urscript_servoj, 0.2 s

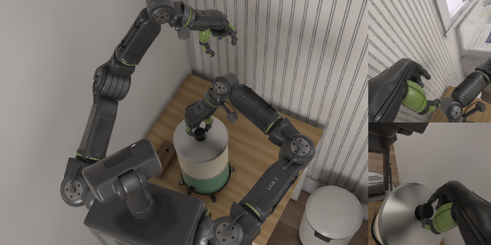R joints 90 23 -82 89 123 -81 -64, 400 1 376, 0 0 -100, -64 77 0, 19, tips 15 24 124, 15 71 125, 6 44 74, -10 40 66, -21 39 59. L joints 117 1 -42 51 84 -95 16, 481 -65 748, -5 -27 -96, -68 71 -17, 33, tips 15 -14 124, 15 -80 126, 6 -43 74, -10 -40 66, -21 -39 60. Torso joints 468. Base. Camera -293 -366 1771, 44 26 -86, 36 -93 -10
servoj([1.5754, 0.4055, -1.4307, 1.5561, 2.1541, -1.4222, -1.1209]) # right
rq_move(205) # right
set_thumb([0.015, 0.024, 0.124]) # right
set_index([0.015, 0.071, 0.125]) # right
set_middle([0.006, 0.044, 0.074]) # right
set_ring([-0.010, 0.040, 0.066]) # right
set_little([-0.021, 0.039, 0.059]) # right
servoj([2.0389, 0.0221, -0.7364, 0.8977, 1.4697, -1.6622, 0.2876]) # left
rq_move(168) # left
set_thumb([0.015, -0.014, 0.124]) # left
set_index([0.015, -0.080, 0.126]) # left
set_middle([0.006, -0.043, 0.074]) # left
set_ring([-0.010, -0.040, 0.066]) # left
set_little([-0.021, -0.039, 0.060]) # left
set_torso([0.468])
set_base([0.000, 0.000, 0.0000])

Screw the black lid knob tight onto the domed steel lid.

servoj([1.5995, 0.4618, -1.4632, 1.6373, 2.1296, -1.3006, -0.9668]) # right
rq_move(211) # right
set_thumb([0.015, 0.023, 0.124]) # right
set_index([0.015, 0.067, 0.125]) # right
set_ring([-0.010, 0.040, 0.065]) # right
set_little([-0.021, 0.039, 0.060]) # right
servoj([2.0398, 0.0217, -0.7363, 0.8978, 1.4698, -1.6626, 0.2882]) # left
rq_move(169) # left
set_base([0.000, 0.000, 0.0003])
